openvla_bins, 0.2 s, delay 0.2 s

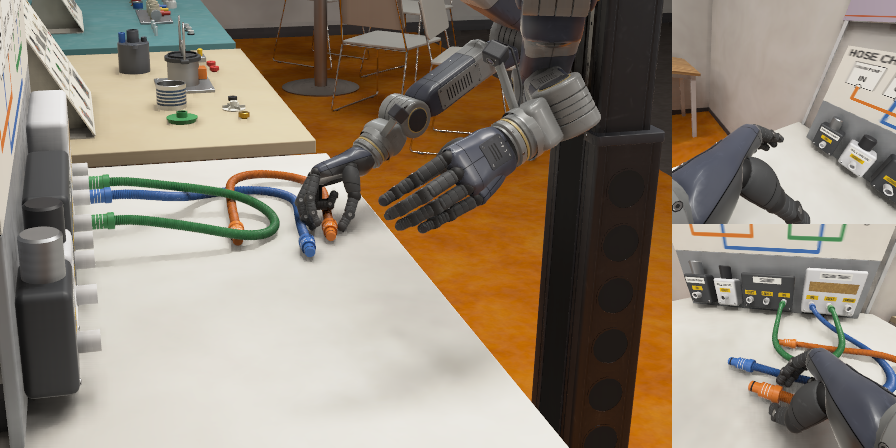R -12 -4 1740, -9 96 -27, -99 -12 -12, 29, tips 17 25 124, 23 67 125, 7 71 126, -10 40 66, -21 39 59. L 77 -36 1277, -82 47 32, 25 -20 95, 96, tips 15 12 123, 21 -106 124, 4 -106 125, -13 -107 122, -28 -104 102. Base. Camera 609, 0 -94 -34

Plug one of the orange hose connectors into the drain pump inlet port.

128 128 128 128 128 128 65 129 126 128 128 130 128 129 131 128 128 128 128 128 128 128 128 128 128 128 128 128 255 128 128 128 128 128 128 128 128 128 128 128 128 128 128 128 128 128 128
